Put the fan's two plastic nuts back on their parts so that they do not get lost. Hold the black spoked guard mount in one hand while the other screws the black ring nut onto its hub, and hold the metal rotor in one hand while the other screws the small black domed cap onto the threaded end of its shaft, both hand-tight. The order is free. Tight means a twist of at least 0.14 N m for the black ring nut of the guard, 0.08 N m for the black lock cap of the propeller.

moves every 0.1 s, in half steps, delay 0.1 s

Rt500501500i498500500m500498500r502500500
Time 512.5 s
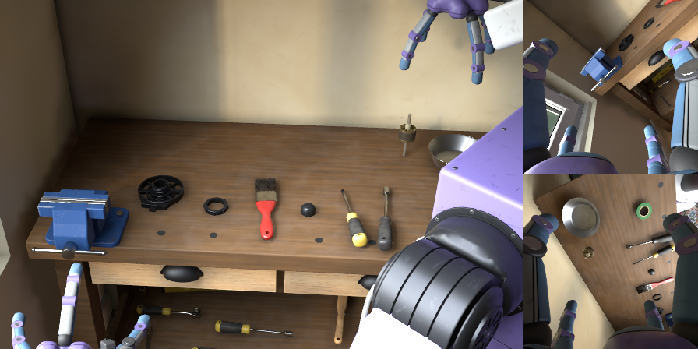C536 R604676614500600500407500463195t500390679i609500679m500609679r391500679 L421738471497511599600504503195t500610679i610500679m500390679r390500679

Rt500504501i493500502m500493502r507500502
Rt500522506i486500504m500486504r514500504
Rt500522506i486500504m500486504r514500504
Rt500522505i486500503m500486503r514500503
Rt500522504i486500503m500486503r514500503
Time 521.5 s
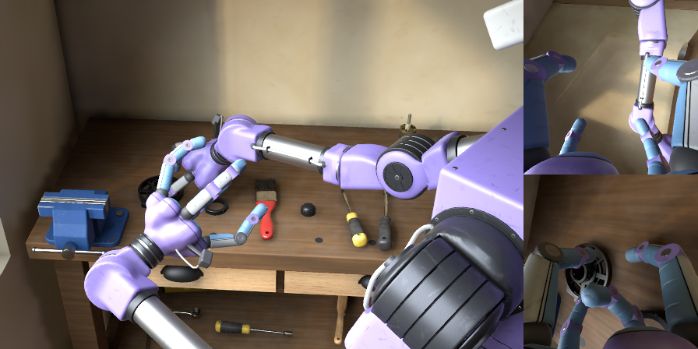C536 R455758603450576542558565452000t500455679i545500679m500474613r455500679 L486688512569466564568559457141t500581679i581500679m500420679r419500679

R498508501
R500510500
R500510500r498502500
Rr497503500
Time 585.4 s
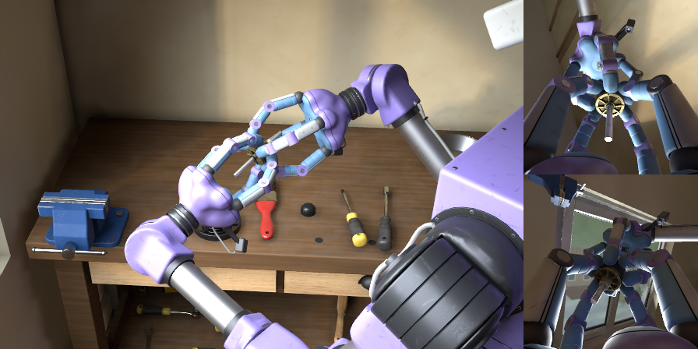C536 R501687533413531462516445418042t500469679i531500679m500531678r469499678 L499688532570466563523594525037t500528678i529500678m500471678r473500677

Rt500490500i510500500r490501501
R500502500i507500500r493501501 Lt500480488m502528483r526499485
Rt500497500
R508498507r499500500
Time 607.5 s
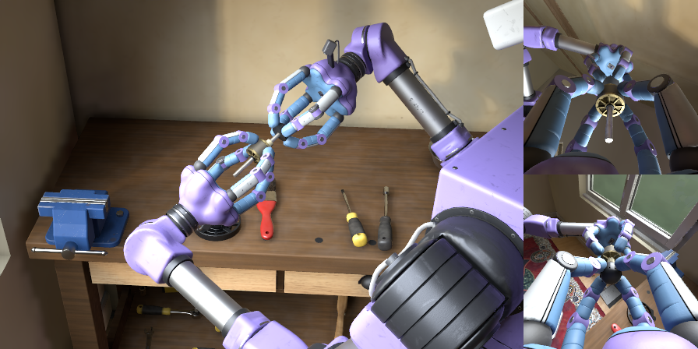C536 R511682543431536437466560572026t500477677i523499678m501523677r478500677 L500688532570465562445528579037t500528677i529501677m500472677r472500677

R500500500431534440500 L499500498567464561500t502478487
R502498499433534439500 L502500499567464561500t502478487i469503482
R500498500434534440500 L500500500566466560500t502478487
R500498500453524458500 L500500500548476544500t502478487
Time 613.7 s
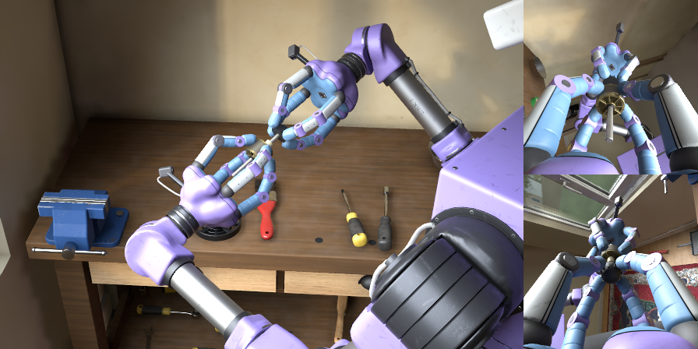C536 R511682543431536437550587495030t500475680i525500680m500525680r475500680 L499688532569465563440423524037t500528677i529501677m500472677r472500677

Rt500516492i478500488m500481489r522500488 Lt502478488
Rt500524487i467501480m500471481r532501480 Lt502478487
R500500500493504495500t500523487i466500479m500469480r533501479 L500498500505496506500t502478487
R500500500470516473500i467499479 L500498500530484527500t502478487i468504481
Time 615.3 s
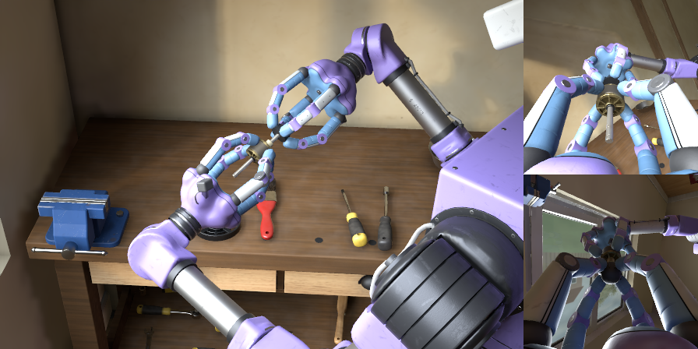C536 R511682543431536437529434431026t500478678i523500679m500523678r477499678 L500688532568463564561480423037t500528677i528501677m500472677r472501677

R499500498433534439500 L498500501566464563500t502479488
R499498498433534439500i468498479m502470480r532501479 L498498501567464561500t502479489i469504482
R499498498433534439500 L498498501567466561500t502479488
R502498499433534439500 L501500502566466560500t502479488
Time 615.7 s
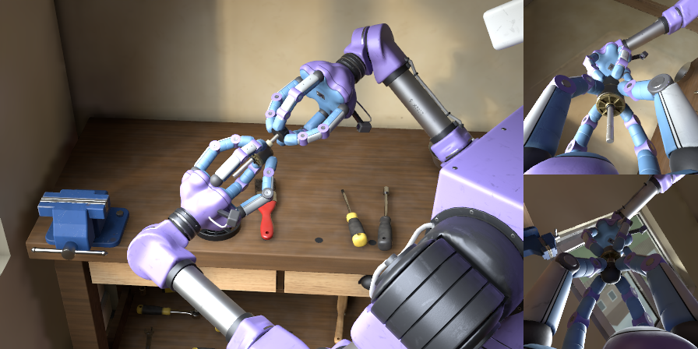C536 R511682543431536438478407471026t500478678i523500679m500523678r477499678 L499688532568462563573544447037t500528677i529501677m500472677r472501677

R502500499431534440500 L500500503566464560500t502478488
R500500500431534440500 L498500501566464560500t502478488
R499500498433534439500 L498498501566464563500t502478488i470504483
R499498498433534439500 L498498501567464561500t502479488
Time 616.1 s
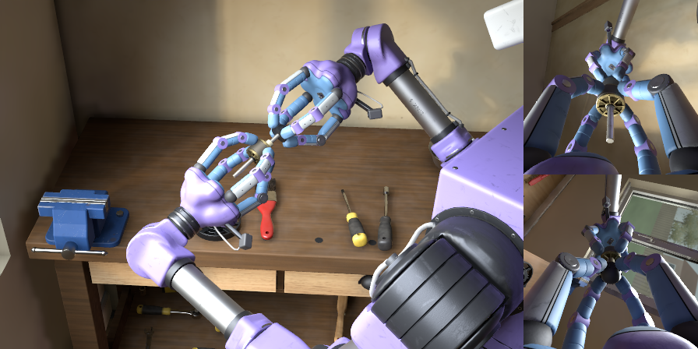C536 R511682543431536437438425525026t500478678i523500679m500523678r477500678 L499688532569462562550587497037t500528677i529501677m500472677r472501677

R502498499433536439500 L500498500567464561500t502478488m504527485
R502500499433536439500 L501500502566464560500t502478488
R499500498431534440500 L500500500566464560500t502478487i469504482
R499500498432534441500 L498498501567464561500t502478487
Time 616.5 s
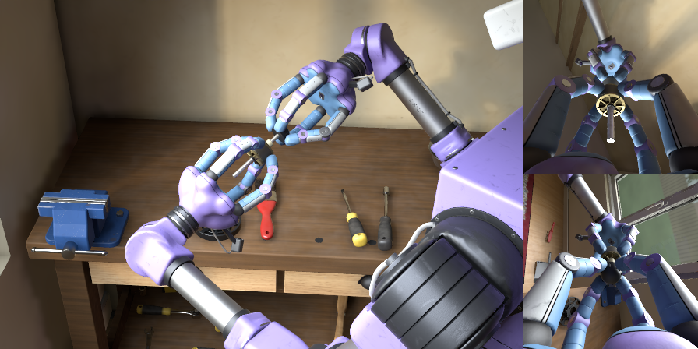C536 R511682543431537437428480567026t500478678i523500679m500523678r477500678 L499688532570463561504587548037t500528677i529501677m500472677r472501677

R500498500434534440500 L498498501567464561500t502477487
R502498499433536439500 L500498500566464560500t502477488i470504483
R500500500431536440500 L500498500566464560500t502477487
R500500500431534440500i468497479r531501480 L500498500566464563500t502478487i469504482
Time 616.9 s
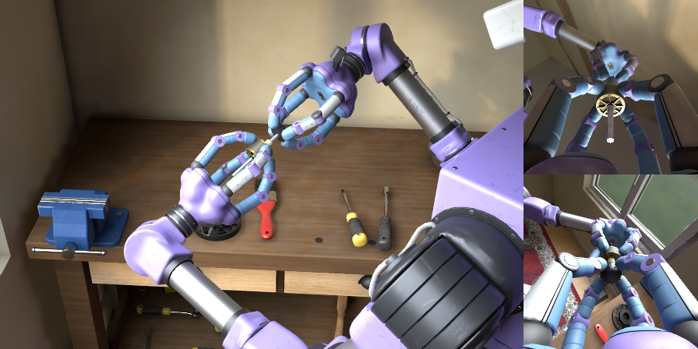C536 R511682542431536437453544577026t500478678i523500679m500523678r478500678 L499688532570464562456546577037t500528677i529501677m500472677r472501677

R500500500433534439500 L500498500567464561500t502478488
R500500500433534439500 L502500499567464561500t502478487
R502500499433536439500 L502500499566464560500t502477487
R502500499433536439500 L500498500566466560500t502478487
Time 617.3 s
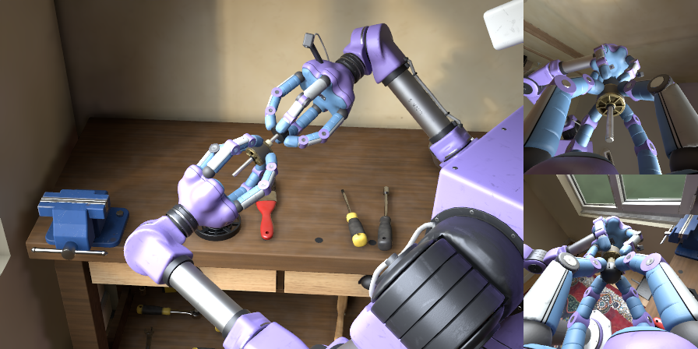C536 R511682542431536437500587549026t500478678i523500679m500523678r478500678 L499688532570465563430482569037t500528677i529501677m500472677r472501677

R499500498448528452500 L500498500552474548500t502477487
R500500500473514476500 L500500500527486524500t502477487
Lt502478487
Lt502478487
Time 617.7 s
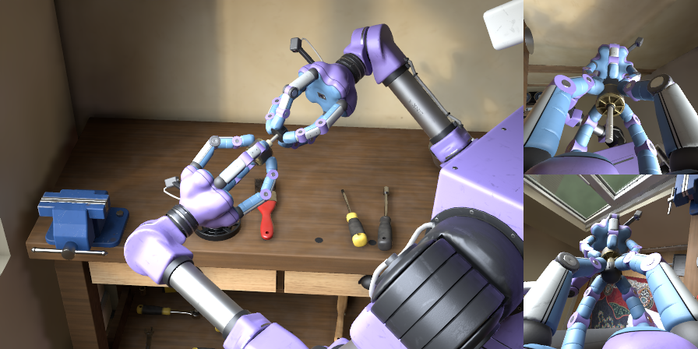C536 R511682542431536437531593518026t500478678i523500679m501523678r478500678 L499688532570465563431445546037t500528677i529501677m500472677r472500677

L500498500t502478487i469504482
Lt502478487
Rr531499480 Lt502478487
Lt502478487
L500498500t502478487
Lt502478487
Lt502478487
Lt502478487m504527484
Lt502478487
Rt500517491i474498485m501477486r524500486 Lt502478487
Rt500506497i491499496m500492496r509500496 Lt502478487
Rt500499500i501500500m500501500r499500500 Lt502478488i470504483
Rt500497500i503500500m500503500r497500500 Lt502478488r519501490
Rt500495500i504500500m500504500r495500500 Lt502478488
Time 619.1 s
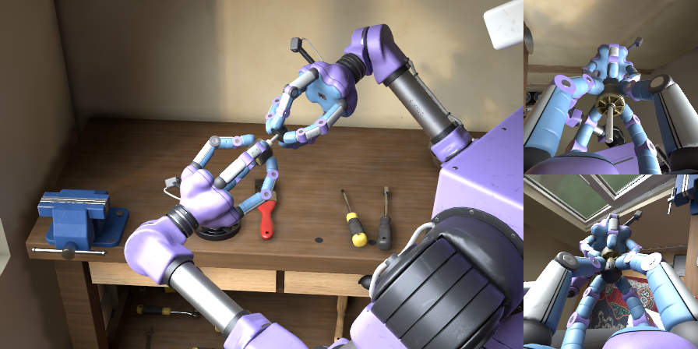C536 R511682542431535437531593519030t500476679i525500679m500525679r476499679 L499688532570465563431445547037t500528677i529501677m500471677r472500677

Rt500492499i508500499m500508499r492500499 Lt502478487
Rt500493500m500507501r493500500 Lt502478487
Rt500496500i504500500m500504501 Lt502478487
R500500500505496503500 Lt502478488
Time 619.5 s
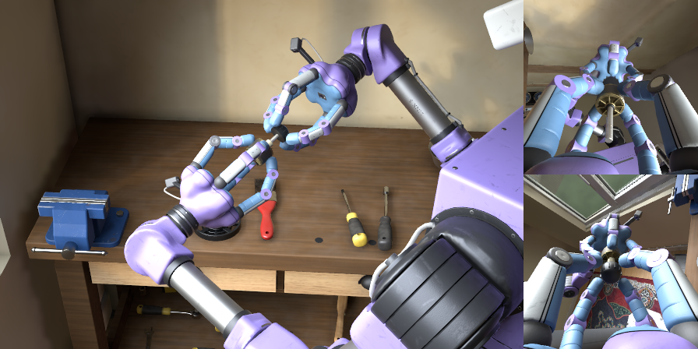C536 R511682542431536437531593519045t500468679i532500678m500532678r469499678 L499688532570465563431445547037t500528677i529501677m500471677r472500677

R500500500529484526500 Lt502478488
R500500500552472548500 Lt502478488
R500500500566466560500 Lt502478488
R500500500567466561500 Lt502478487i469503482
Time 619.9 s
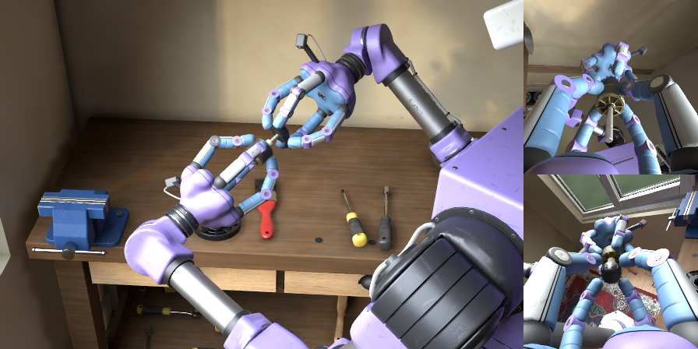C536 R511682542431536437505589545045t500467679i532500679m500532679r468499679 L499688532570465563431445547037t500528677i529501677m500471677r472500677

R500500500567464561500 Lt502478487
R500500500569464563500 Lt502478487
R500500500569464563500 Lt502478488i470503483
R500500500567464561500 L500498500t502478488
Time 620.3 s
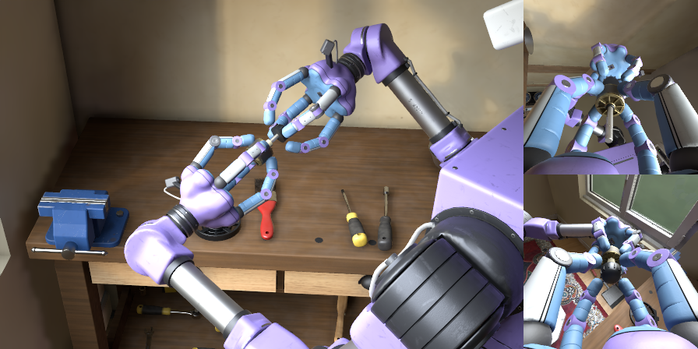C536 R511682542431536437456549576045t500467679i532500679m500532679r468499679 L499688532570465563431445547037t500528677i529501677m500471677r472500677

R500500500567464561500 Lt502478488
R499500498567464561500 Lt502478487i469503482
R502500499569466563500 Lt502478487
R500500500569466563500 Lt502478487
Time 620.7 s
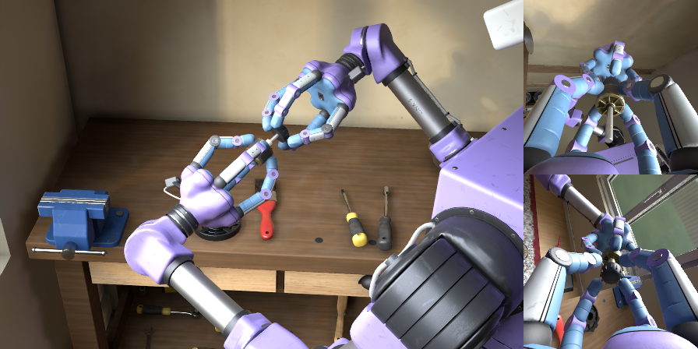C536 R511682542431536437429484568045t500467679i532500679m500532679r468499679 L499688532570465563431445547037t500528677i529501677m500471677r472500677

R500500500567464561500 Lt502478488i470503483
R500500500567464561500 Lt502478488
R500500500567464561500 Lt502478488
R500500500569464563500 Lt502478488i469503482
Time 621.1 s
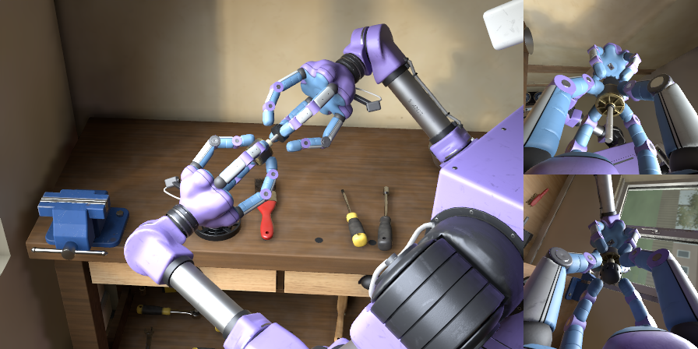C536 R511682542431536437437427528045t500467679i532500679m500532679r468499679 L499688532570465563431445547037t500528677i529500677m500471677r472500677

R500500500569464563500 Lt502478487
R500500500556472550500 Lt502478487
R500500500529486526500 Lt502478488i470503483
R500500500509496508500 Lt502478488
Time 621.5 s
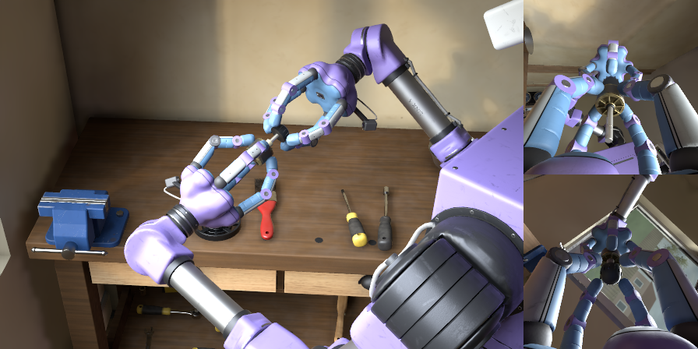C536 R511682542431536437470407480045t500467679i532500679m500532679r468499679 L499688532570465563431445547037t500528677i529500677m500471677r472500677

Lt502478488
Lt502478488i469503482
Rt500505500i495500500m500495500r504501500 Lt502478488
Rt500512500i488500500m500488500r512501500 Lt502478487
Rt500512500i488500500m500488500 Lt502478488
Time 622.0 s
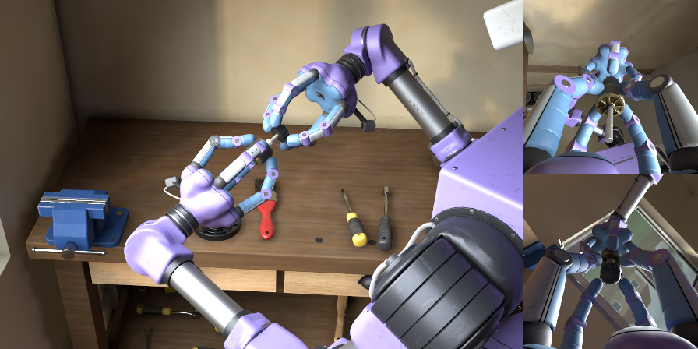C536 R511682542431536437471407478044t500468679i532500679m500532679r468500679 L499688532570465563431445547037t500528677i529500677m500471677r472500677

Rt500502499i496500498m500496498r504500498 Lt502478488
Rt500507495i488500493m500486492r512500493 Lt502478488
Rt500516490i476500485m500475484r524500485 Lt502478487
R500500500497502497500t500521487i470501481m500468480r530500481 Lt502478487
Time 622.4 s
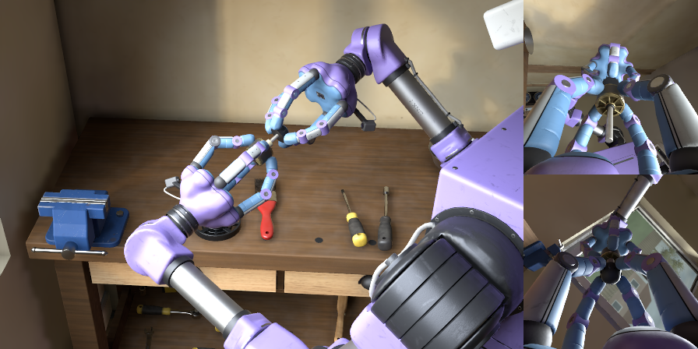C536 R511682542431536437471407478030t500475678i524500678m500525679r475500678 L499688532570465563431445547037t500528677i529500677m500471677r472500677

R500500500478512479500t500516491i477501487m500476486r523500487 Lt502478487
R500498500455522460500t500513493i480500489m500478488r520500489 Lt502478487
R500500500443530448500t500514493i479500488m500477487r521500488 Lt502478488r519502491
R501500502440532445500t500516491i476500486m500474485r525500486 Lt502478488
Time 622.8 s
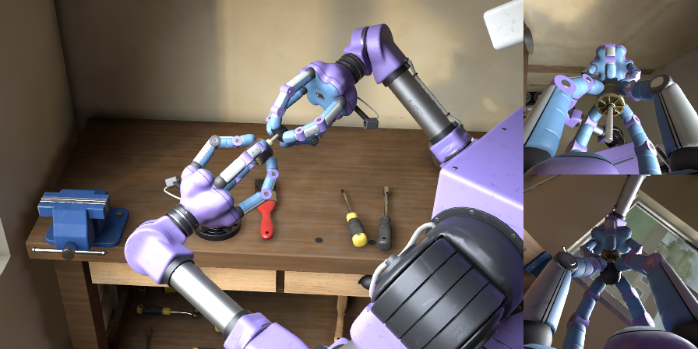C536 R511682542431536437457410496027t500477677i523500678m500523678r476500677 L499688532570465563431445547037t500528677i529500677m500471677r472500677

R503500500440532445500t500519489i473500483m500471482r528500483 Lt502478488
R500500500439530446500t500520488i471500482m499470481r529500482 Lt502478487
R500500500439530446500 Lt502478487
R500500500440530445500 Lt502478487
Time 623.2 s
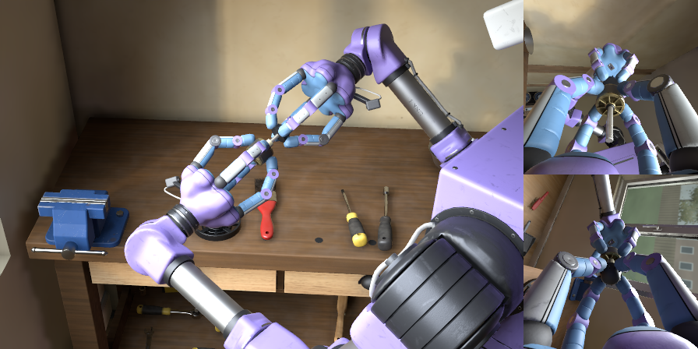C536 R511682542431536437431442543026t500477677i522500678m500523678r477500677 L500688532570465563431445547037t500528677i529500677m500471677r472500677

R503500500440530445500 Lt502478487
R501500502440532445500 Lt502478487
R500500500440532445500 Lt502478487
R502500499440530445500 Lt502478487
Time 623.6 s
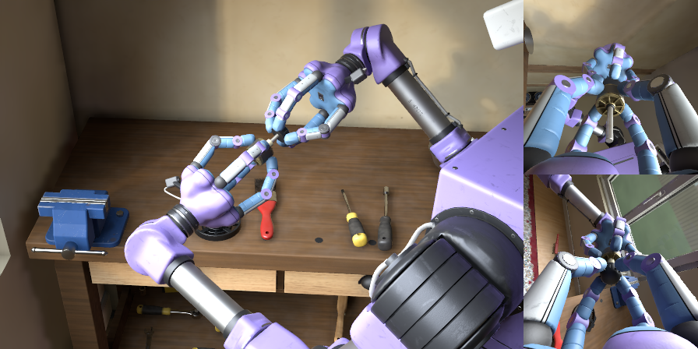C536 R511682542431536437432496573026t500477677i522500677m500523678r477500677 L500688532570465563431445547037t500528677i529500677m500471677r472500677

R502500499440530445500 Lt502478487r519501490
R501500502439532444500 Lt502478487i467504480
R500500500439532444500 Lt502478487
R500500500442530447500i471504482m496470481r528497483 Lt502478488i467506480r519499491
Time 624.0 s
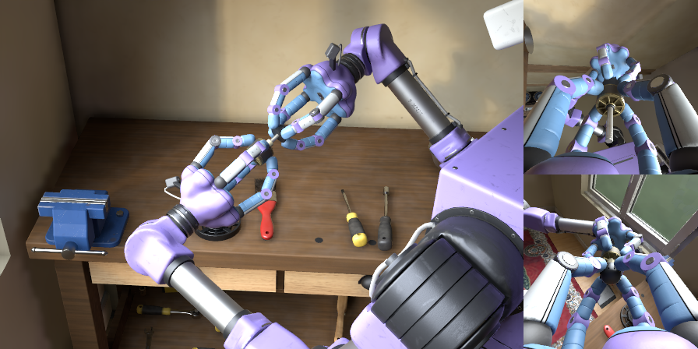C536 R511682542431536437459552575026t500477677i523497678m503523678r477502677 L500688532570465563431446547037t500528677i528499677m498471677r472501677

R500500500516492513500i472508482m492470481r528493482 L500500500500500500500t502478488i469506481
Ri473511483m488470481r528489483 Lt502478488i469507481m507527484r520498490
Ri473512483m488470481r528488482 Lt502478488i470506482
Lt502478487i471506483
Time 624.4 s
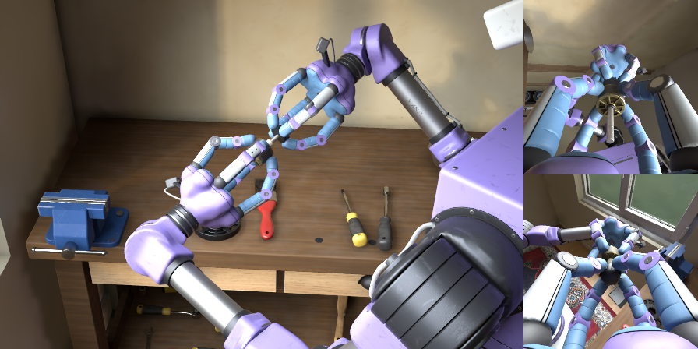C536 R511682542431536437465559572025t500478677i521496677m503523678r476504678 L500688532570465563430446548037t500528677i528500677m499471677r471501678

Lt502478487
Rt500513493i483504490m496480488r521496488 Lt502478487i470506482
Rt500503499i496501498m499495498r506499498 Lt502478487
Rt500498500i502500500m500501500r499500500 Lt502478487m507527484
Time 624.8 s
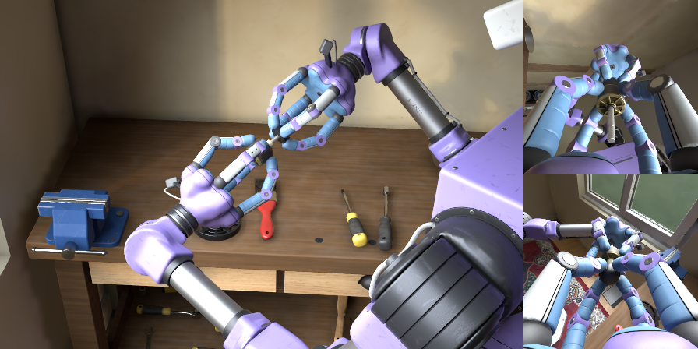C536 R511682542431536437463556574026t500478677i520497677m501523678r474503678 L500688532570466563431446548037t500528677i528500677m499472677r471501677

Rt500496500i504500500m500503500r497500500 Lt502478487r520498490
Rt500493500i508501500m499507500r494499500 Lt502478487i471506483
Rt500485501i517503501m498515500r486497500 Lt502478488
Rt500488501m498515500r489497500 Lt502479488
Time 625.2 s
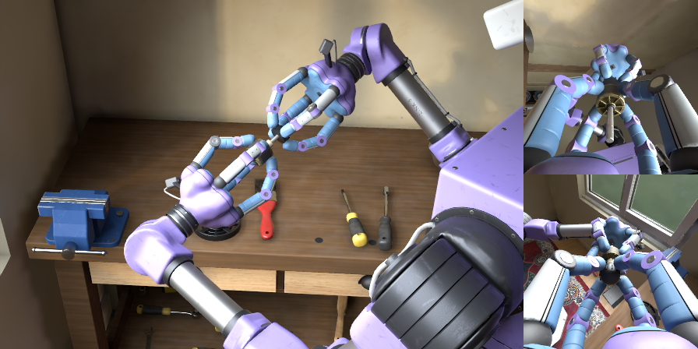C536 R511682542431536437463557573034t500474677i525496677m502527678r471504679 L499688532570466563431446548037t500528677i529501677m501471677r472500677

Ri510502501m499509500r493498500 Lt502479489m503527485r518501491
Ri503501501m499502500r498499500 Lt502479488
Lt502479488i469504482
R499500498503498503500r500499500 Lt502478488
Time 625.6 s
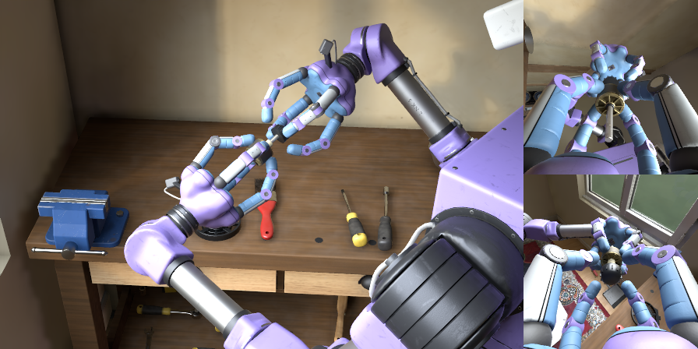C536 R511682542431536437463557573058t500462678i539499678m500540678r461501679 L499688532570465563431446547037t500528677i529502677m502472677r473500677

R492504493512494511500 Lt502478488i469503482
R487508487522488521500 Lt502479488
R483510483532484531500 Lt502479488
R479512481538480534500 Lt502478488m502527485r518502491
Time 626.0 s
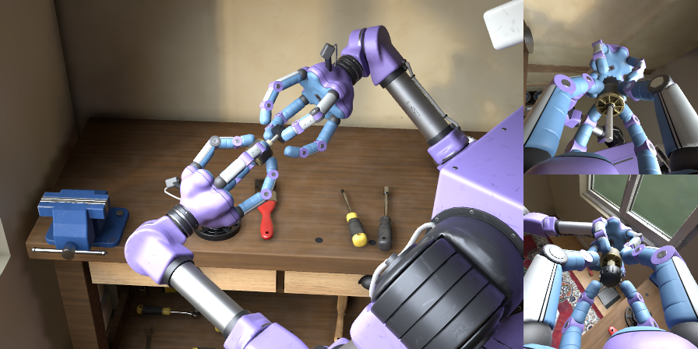C536 R509683541431536437455548576057t500462678i538499679m500539678r461500679 L499688532570465563430446547037t500528677i529501677m502472677r473500677

R478512479534484529500 Lt502478488
R478510479522488521500 Lt502478488
R482510481510494510500 Lt502479488i468503482
R483508485 Lt502479488
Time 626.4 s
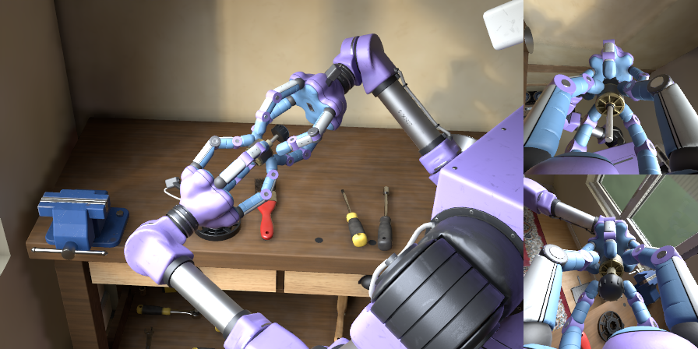C536 R505685537431536437439519577057t500462678i538500679m500539678r461500679 L499688532570465563430446547037t500528677i529501677m501472677r473500677

R491504492 Lt502478488
Lt502478488
Lt502478488
R500500500 Lt502479488
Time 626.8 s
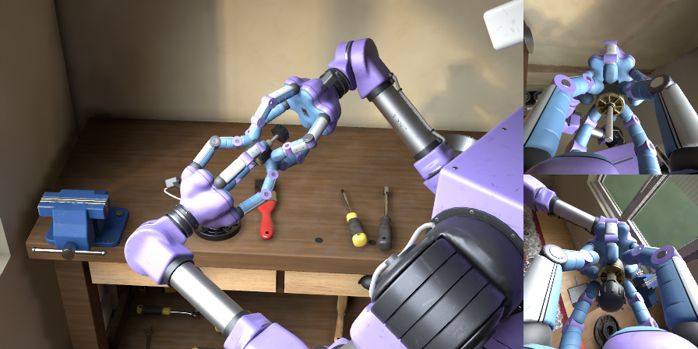C536 R503686535431536437439517577057t500462678i538500679m500539678r461500679 L499688532570465563431446547037t500528677i529501677m501472677r473500677

Rt500501500i498500500m500499500r502500500 Lt502479488
Rt500511500i488500500m500489500r511500500 Lt502478488
Rr511500500 Lt502478488i468502482r519502491
Rt500511500i488501500m500489500r512500500 Lt502478488m502527485
Rt500504501i494501500m500501500r505500500 Lt502478488i467502481
